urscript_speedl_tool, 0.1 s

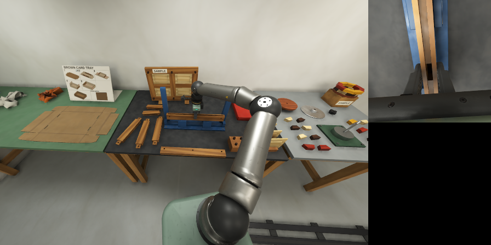R 79 601 625, 0 100 0, 5 0 100, 22. Base. Head -9 47. Camera 704, 0 73 68, 100 0 0

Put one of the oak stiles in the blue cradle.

speedl(in_tool([0.000, 0.002, 0.075, 0.00, 0.00, 0.00]), a=5)
rq_move(255)
set_base([0.000, 0.000, 0.00])
set_head([0.00, 0.00])
